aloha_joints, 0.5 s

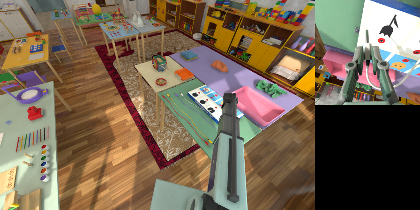R joints 13 82 116 96 -21 -66 24, 743 -232 143, 19 -38 -90, 53 82 -23, 14. Torso joints 696. Base. Camera 31 187 944, 64 15 -75, 22 -98 0
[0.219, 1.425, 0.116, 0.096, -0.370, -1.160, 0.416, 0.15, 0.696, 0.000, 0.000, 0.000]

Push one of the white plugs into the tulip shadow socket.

[0.191, 1.366, 0.120, 0.101, -0.571, -0.903, 0.911, 0.00, 0.696, 0.000, 0.000, 0.000]
